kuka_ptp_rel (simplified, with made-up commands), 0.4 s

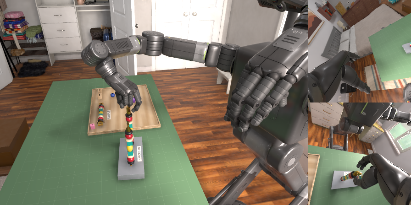R joints 100 44 -92 73 132 -103 -98, 454 -239 214, 0 0 -100, -69 72 0, 34, tips 15 22 124, 23 72 125, 6 71 125, -10 40 66, -21 39 59. L joints 131 54 -76 113 98 -104 60, 363 218 439, 0 0 -100, -100 0 0, 96, tips 15 12 123, 21 -106 124, 4 -106 125, -13 -107 122, -28 -104 102. Torso joints 320. Base. Camera 665 437 643, -37 -78 -51, -91 43 0

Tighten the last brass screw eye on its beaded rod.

R: PTP_REL {A1 -0.22, A2 -0.99, A3 0.28, A4 -1.11, A5 -0.30, A6 -2.04, A7 -2.61}
R: GRIP(23.0)
R: SET_thumb({thumb_x 0.0, thumb_y 6.5, thumb_z 0.0})
R: SET_index({index_x 0.0, index_y -5.0, index_z 0.0})
R: SET_middle({middle_x 0.0, middle_y -6.0, middle_z 0.0})
